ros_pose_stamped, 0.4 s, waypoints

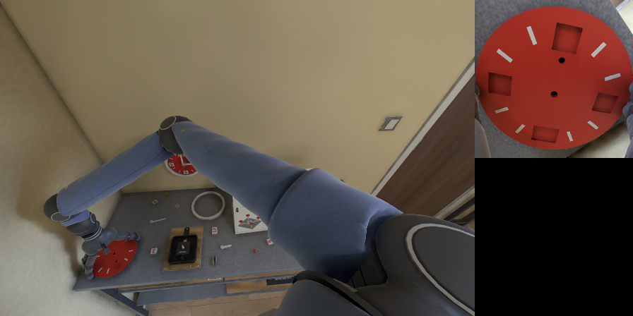R 682 271 22, 0 0 -100, -31 95 0, 152, tips 0 -100 171, 15 99 173, -15 99 172. Base. Camera 133 -43 842, 67 -38 -63, -49 -87 0
pose: {position: {x: 0.6820, y: 0.2715, z: 0.0216}, orientation: {x: 0.159, y: -0.987, z: -0.001, w: 0.001}}
gripper: {position: 0.1523}
thumb: {thumb_x: 0.0000, thumb_y: -0.1003, thumb_z: 0.1713}
index: {index_x: 0.0152, index_y: 0.0992, index_z: 0.1729}
middle: {middle_x: -0.0152, middle_y: 0.0994, middle_z: 0.1721}
base: {forward: 0.0000, left: 0.0000, turn_left: 0.000}

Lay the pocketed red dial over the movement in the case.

pose: {position: {x: 0.6820, y: 0.2718, z: 0.0240}, orientation: {x: 0.160, y: -0.987, z: 0.000, w: 0.001}}
thumb: {thumb_x: 0.0000, thumb_y: -0.0800, thumb_z: 0.1800}
index: {index_x: 0.0152, index_y: 0.0824, index_z: 0.1799}
middle: {middle_x: -0.0152, middle_y: 0.0867, middle_z: 0.1773}
